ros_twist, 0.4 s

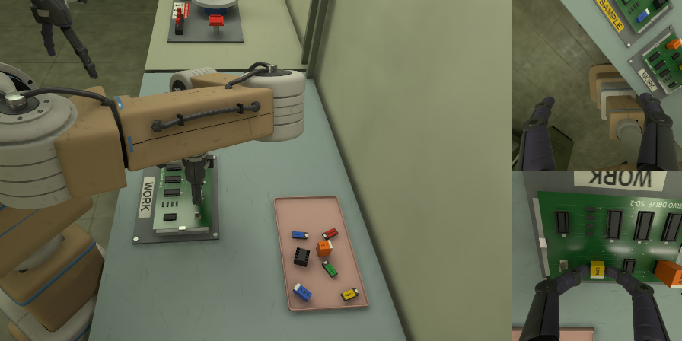R 315 -207 44, 1 3 -100, 77 64 3, 22, tips 0 -20 145, 0 19 146. L 310 148 274, 0 0 -100, 0 -100 0, 126, tips 0 75 146, 0 -74 147. Base. Camera -62 -591 724, 57 34 -74, 56 -83 5

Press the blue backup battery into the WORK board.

right_twist: {linear: {x: -0.005, y: -0.035, z: 0.066}, angular: {x: 0.00, y: 0.00, z: -0.06}}
right_gripper: {position: 0.028}
right_thumb: {thumb_x: 0.000, thumb_y: -0.005, thumb_z: 0.003}
right_index: {index_x: 0.000, index_y: 0.003, index_z: 0.003}
left_twist: {linear: {x: 0.000, y: 0.000, z: 0.000}, angular: {x: 0.00, y: 0.00, z: 0.00}}
left_gripper: {position: 0.126}
left_thumb: {thumb_x: 0.000, thumb_y: 0.000, thumb_z: 0.000}
left_index: {index_x: 0.000, index_y: 0.000, index_z: 0.000}
cmd_vel: {linear: {x: 0.000, y: 0.000}, angular: {z: 0.000}}
